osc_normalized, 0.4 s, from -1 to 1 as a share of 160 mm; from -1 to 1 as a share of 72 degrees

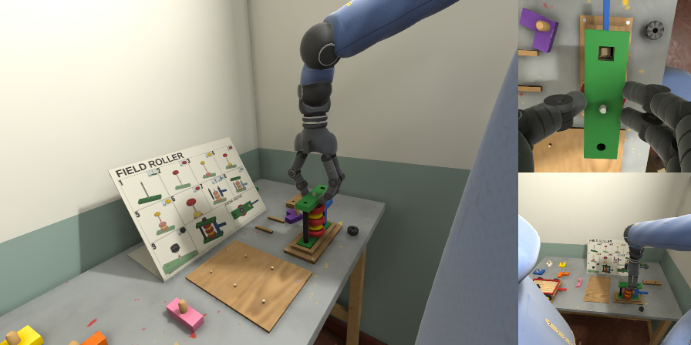R 543 314 149, 0 -1 -100, -38 -93 1, 34, tips 0 -30 176, 15 26 178, -15 27 177. Base. Camera -71 275 423, 90 28 -32, 28 -96 -7

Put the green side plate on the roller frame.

[0.002, -0.004, -0.022, 0.000, 0.000, 0.000, 0.75, 0.000, 0.000, 0.000, 0.000, 0.000, 0.000, 0.000, 0.000, 0.000, 0.000, 0.000, 0.000]
